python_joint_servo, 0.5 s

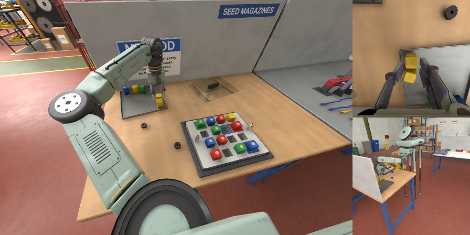R joints -40 102 80 84 -101 -101 -49, 786 -34 93, -1 0 -100, -5 100 0, 41. Torso joints 619. Base. Camera 234 -17 498, 66 -14 -74, -21 -98 0
arm.servo_j([-0.691, 1.774, 1.403, 1.463, -1.767, -1.760, -0.855])
arm.gripper.move(0.041)
torso.move(0.619)
base.move(0.000, 0.000, 0.000)

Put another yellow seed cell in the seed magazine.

arm.servo_j([-0.697, 1.753, 1.416, 1.482, -1.745, -1.741, -0.863])
